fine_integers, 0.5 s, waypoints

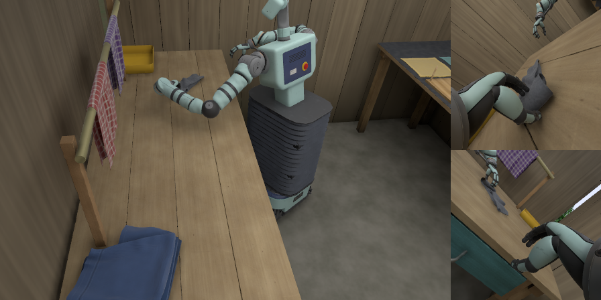R 473 -33 863, 23 36 -91, 50 76 42, 40, tips 13 13 104, 18 66 105, 4 66 105. L 422 466 825, 22 -33 -92, -51 76 -40, 46, tips 13 -10 104, 18 -68 105, 3 -69 105. Base. Camera -1019 1434 1893, 55 -52 -66, -66 -75 4
47328,-3313,86292,8434,28351,6295,4018,1309,1301,10423,1755,6581,10518,353,6577,10550,42239,46570,82492,-8584,28400,-5894,4573,1298,-1018,10417,1763,-6836,10523,334,-6867,10486,0,0,0

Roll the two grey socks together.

47334,-3307,86289,8434,28351,6299,4065,1309,1203,10461,1758,6608,10514,351,6571,10554,42579,46197,82306,-8584,28402,-5891,2850,1306,-1788,10423,1759,-5820,10527,338,-5955,10487,0,3,-2
